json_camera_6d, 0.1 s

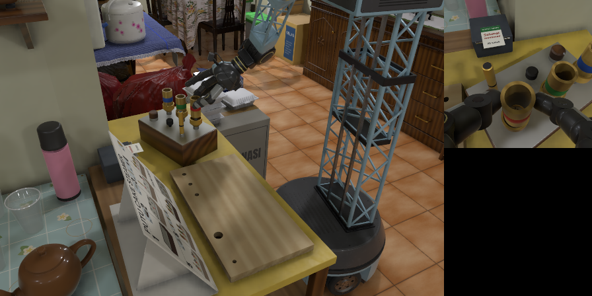R -87 -170 1325, -77 59 24, -15 -54 83, 31, tips 0 -29 176, 30 98 175, 0 26 178, -30 95 176. Camera 1595, -1 -83 -55
{"arm": {"position": [-0.087, -0.170, 1.325], "rotation": [-0.620, -0.600, -0.506, -0.153, -0.539, 0.828], "gripper": 0.031, "thumb": [0.000, -0.029, 0.176], "index": [0.030, 0.098, 0.175], "middle": [0.000, 0.026, 0.178], "ring": [-0.030, 0.095, 0.176]}}

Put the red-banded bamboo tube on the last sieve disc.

{"arm": {"position": [-0.088, -0.166, 1.326], "rotation": [-0.620, -0.599, -0.506, -0.154, -0.540, 0.828], "gripper": 0.016, "thumb": [0.000, -0.020, 0.174], "index": [0.030, 0.097, 0.176], "middle": [0.000, 0.014, 0.175], "ring": [-0.030, 0.094, 0.176]}}
